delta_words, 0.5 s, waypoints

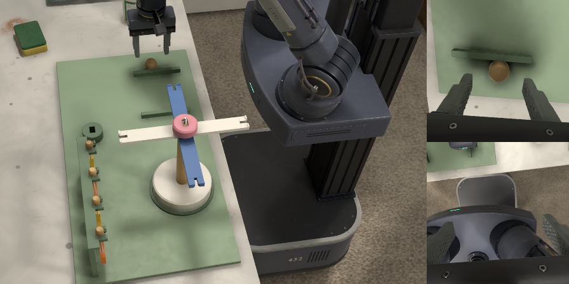R 65 885 1270, 0 100 0, -18 0 98, 110. L -80 1140 1183, 0 100 0, -98 0 -21, 62. Camera 1216, 5 78 62, 100 -7 0

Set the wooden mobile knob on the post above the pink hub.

R right 0 L left 3 down 47 away 1 cw 1
